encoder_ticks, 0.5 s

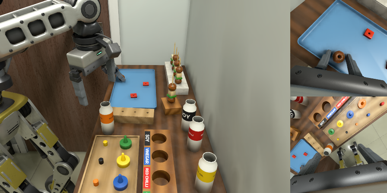R joints 112 25 -92 76 -70 97 -113, 497 -100 261, 1 9 -100, -24 -97 -9, 110. L joints 70 91 -97 133 -146 69 95, 365 414 23, 46 34 -82, 59 -81 0, 45. Torso joints 389. Base. Camera 743 -558 551, -21 82 -53, 97 25 0
3317,2333,1005,2914,1252,3154,763,110,2849,3083,946,3557,388,2834,3124,45,389,0,0,2048

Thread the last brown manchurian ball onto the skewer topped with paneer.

3317,2333,1005,2914,1252,3154,763,110,2848,3083,946,3557,388,2834,3124,23,389,0,0,2048
